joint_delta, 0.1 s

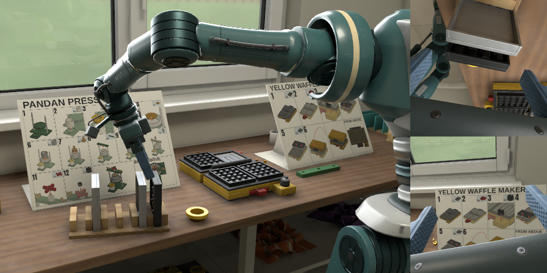R joints 19 76 -23 136 14 -26 -123, 488 -221 393, 89 44 -7, 45 -88 13, 110. L joints 47 102 -75 86 124 -72 -117, 271 559 156, 0 -38 -93, 100 -1 0, 110. Torso joints 470. Base. Camera -841 688 563, 93 -23 -29, -23 -97 3

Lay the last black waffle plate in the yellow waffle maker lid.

R499500500500500500500500 L500498503499496496505500 B500500500
